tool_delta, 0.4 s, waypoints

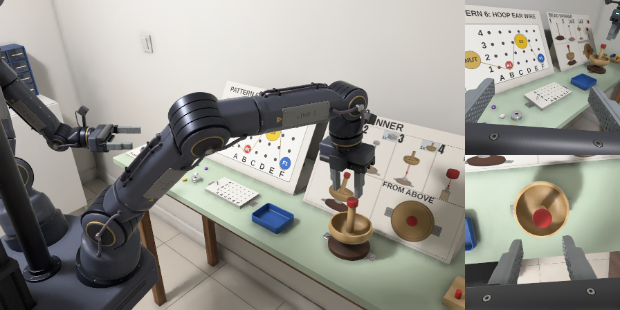R 233 505 768, 10 99 6, 71 -3 -70, 46. L -343 494 1103, 100 7 1, 1 -2 -100, 110. Camera 696, -3 46 89, 100 7 0

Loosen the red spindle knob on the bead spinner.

R526502515504487498500 L500500500500500500500
